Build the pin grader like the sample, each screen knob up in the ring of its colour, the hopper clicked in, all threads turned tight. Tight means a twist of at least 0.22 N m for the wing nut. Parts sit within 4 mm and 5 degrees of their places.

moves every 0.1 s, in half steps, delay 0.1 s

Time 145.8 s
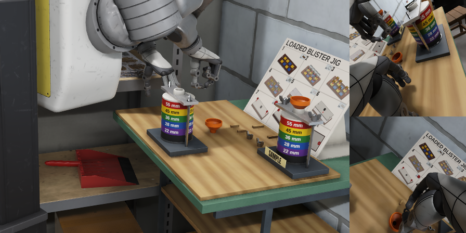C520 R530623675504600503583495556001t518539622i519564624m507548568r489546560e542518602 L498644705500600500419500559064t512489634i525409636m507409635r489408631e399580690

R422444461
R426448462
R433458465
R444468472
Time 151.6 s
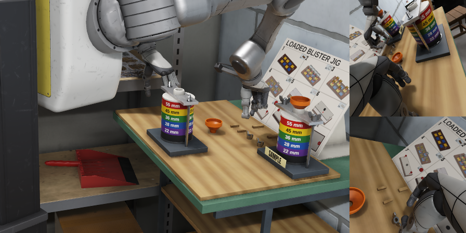C520 R572646667500600500552500585010t517532622i518570624m507546579r489543571e569535583 L498644705500600500419500559064t512489634i525409636m507409635r489408631e399580690

R500508498
hold
hold
hold
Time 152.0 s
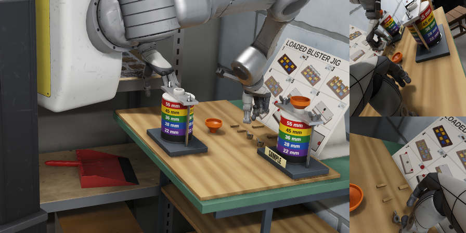C520 R572648667500600500552500585010t517532622i518570624m507546579r489543571e568536583 L498644705500600500419500559064t512489634i525409636m507409635r489408631e399580690

hold
hold
R497498495
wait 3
Rt500499501i500501502
Rt498493507i498510508
Rt495478512i498526512
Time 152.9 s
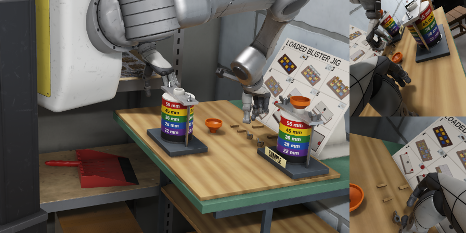C520 R572648667500600500552500585011t516531623i518571625m507546579r489543571e568536583 L498644705500600500419500559064t512489634i525409636m507409635r489408631e399580690

Rt493465510i498532509
Rt494468504i500527503
Ri501517498
Rt499490498
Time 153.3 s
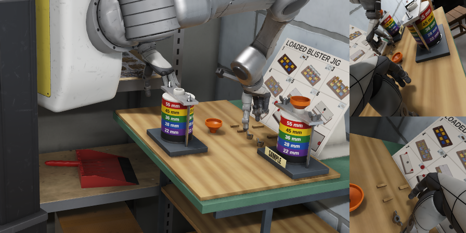C520 R572648667500600500552500585060t510499635i515604636m507547580r489543571e568536583 L498644705500600500419500559064t512489634i525409636m507409635r489408631e399580690

hold
hold
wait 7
R499504496t501504501i500494501
R501510496t501508501i500490501
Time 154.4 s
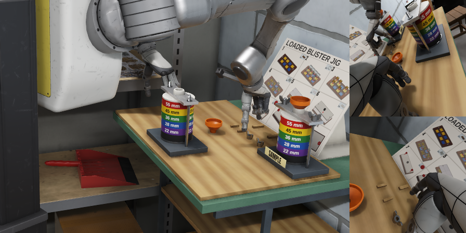C520 R572648667500600500552500585073t509490633i516612634m507547580r489543571e568536583 L498644705500600500419500559064t512489634i525409636m507409635r489408631e399580690

R501514496t502510501i500488501
R501514496t502511500i500489500
R501514496t502510500i500490500
R499514496t502510500i500490500
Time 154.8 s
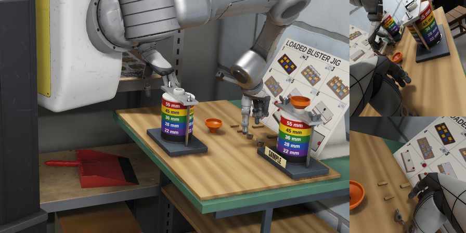C520 R572651667500600500552500585056t510500634i516599635m507547580r489543571e568539584 L498644705500600500419500559064t512489634i525409636m507409635r489408631e399580690

R499514496t502510500i500489500
R499514496t502511500i500489500
R499514496t502510500i500489500
R499514496t502510500i500489500
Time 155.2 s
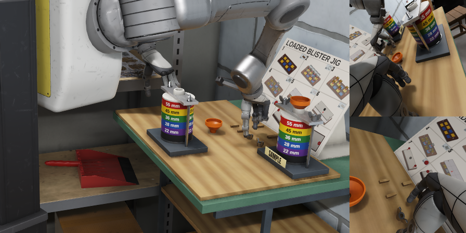C520 R572655667500600500552500585034t513515634i516584635m507547580r489543571e568542584 L498644705500600500419500559064t512489634i525409636m507409635r489408631e399580690

R499514496t501508500i500490500
R499512496t501507500i500495500
R499506496t501507500i500496500
Rt500501499i500495499r500500499
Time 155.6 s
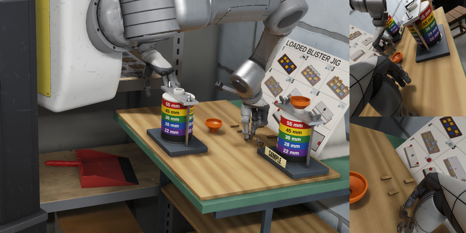C520 R572658667500600500552500585020t514524634i517574635m507547580r489543571e567545585 L498644705500600500419500559064t512489634i525409636m507409635r489408631e399580690

Rt500499500i500499500r500501500
Rt500501500r500500501
Rt500501500i500499500r500500501
Rt500500501i499499500
Rt501502500i500496500
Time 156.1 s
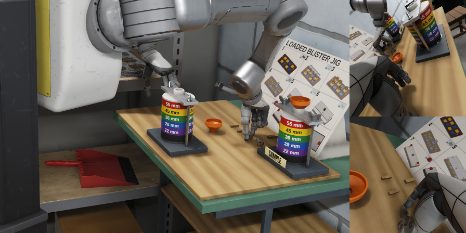C520 R572658667500600500552500585016t515527634i517571635m507547580r489543572e567545585 L498644705500600500419500559064t512489634i525409636m507409635r489408631e399580690

Rt501504500i500496500
Rt501506500i500495500
Ri500495500
Rt500504500i500495500
Rt501504500i501495500
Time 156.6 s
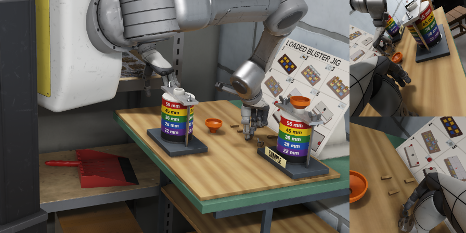C520 R572658667500600500552500585008t515532634i517566636m507547580r489543572e567545585 L498644705500600500419500559064t512489634i525409636m507409635r489408631e399580690

Rt501504500i501495500
Rt501504500i501495500
Rt500505499i500494498r500500499
Rt501512496i502489495m500500497r500500497
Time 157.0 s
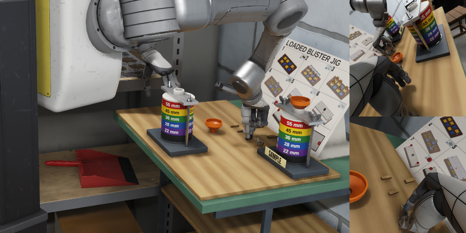C520 R572658667500600500552500585004t516534635i517562636m507547580r489543572e567545585 L498644705500600500419500559064t512489634i525409636m507409635r489408631e399580690

R499496496t502518494i503484493
R497480495t502517494m500500496r500500497
R491460494t501517494i502484494m500500497r500500497
R477444494500508500500t502517495m500500497r500500497e493454507
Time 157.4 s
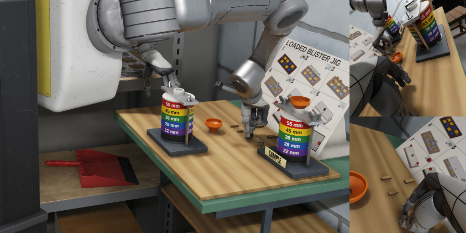C520 R572656667500600500552500585002t516536634i518561635m507547577r489543569e568543585 L498644705500600500419500559064t512489634i525409636m507409635r489408631e399580690

R458432494498516500500t501516495m500500497r500500497
R436426494498522500500t501516495m500500497r500500497
R422426494500528500500t502517495m500500497r500501497
R414430494500532500500t502517495m500500497r500501497
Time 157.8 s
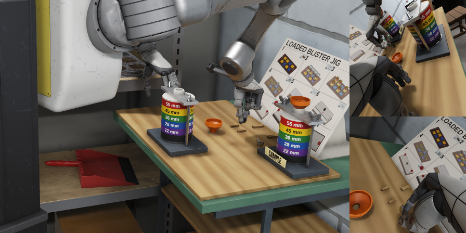C520 R562641667500600501563499578002t516535634i517561635m507547573r489544564e564528587 L498644705500600500419500559064t512489634i525409636m507409635r489408631e399580690

R408434493498536500500t502517495m500500497
R406436493498538500500t502517495m500500497r500501498
R406438493498536502500t502517495m500501498
R406440493498536502500t502517495m500501498r500501499
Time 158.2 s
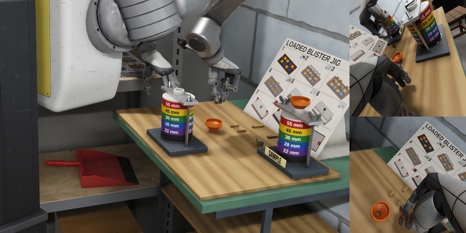C520 R542627666500600501581499558002t516536634i517561635m507547569r489545561e553518594 L498644705500600500419500559064t512489634i525409636m507409635r489408631e399580690

R406440493498534500500t502517494m500501499r499502499
R406440493498530500500t502517494
R408444493498526502500t502517494
R418454493498518502500t501516495
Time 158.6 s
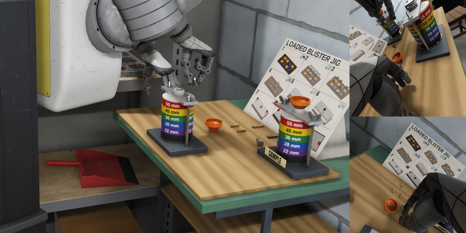C520 R522614665500600501593499537003t516536634i517561635m507548568r489547560e540511601 L498644705500600500419500559064t512489634i525409636m507409635r489408631e399580690

R432464494t501516495e452484518
R452482495500502500500t501516495
R470496497t501516495
R486500497t501516495
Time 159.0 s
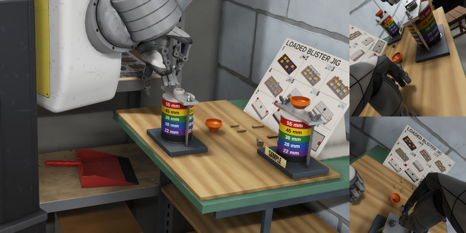C520 R509608665500600500595499532003t516536634i517561635m507548568r488547560e532508604 L498644705500600500419500559064t512489634i525409636m507409635r489408631e399580690

Rt501516495
Rt501517495
Rt501517495
R501498496500502500500t501517495
